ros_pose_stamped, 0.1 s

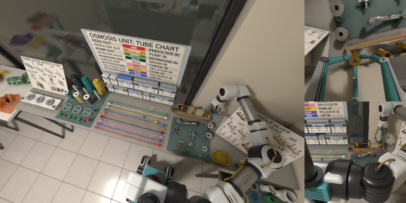R 659 -244 85, 2 0 -100, 60 80 2, 30, tips 0 -21 199, 19 10 199, -19 11 200. Base. Camera 102 16 971, 47 19 -86, 36 -93 -1
pose: {position: {x: 0.6588, y: -0.2440, z: 0.0850}, orientation: {x: 0.315, y: 0.949, z: 0.005, w: 0.011}}
gripper: {position: 0.0304}
thumb: {thumb_x: 0.0000, thumb_y: -0.0211, thumb_z: 0.1990}
index: {index_x: 0.0193, index_y: 0.0102, index_z: 0.1994}
middle: {middle_x: -0.0189, middle_y: 0.0112, middle_z: 0.1997}
base: {forward: 0.0000, left: 0.0000, turn_left: 0.000}

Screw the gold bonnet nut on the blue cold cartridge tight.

pose: {position: {x: 0.6596, y: -0.2439, z: 0.0856}, orientation: {x: 0.346, y: 0.938, z: 0.006, w: 0.012}}
gripper: {position: 0.0168}
thumb: {thumb_x: 0.0000, thumb_y: -0.0206, thumb_z: 0.1985}
index: {index_x: 0.0183, index_y: 0.0097, index_z: 0.1989}
middle: {middle_x: -0.0174, middle_y: 0.0107, middle_z: 0.1992}
base: {forward: -0.0001, left: 0.0002, turn_left: 0.000}
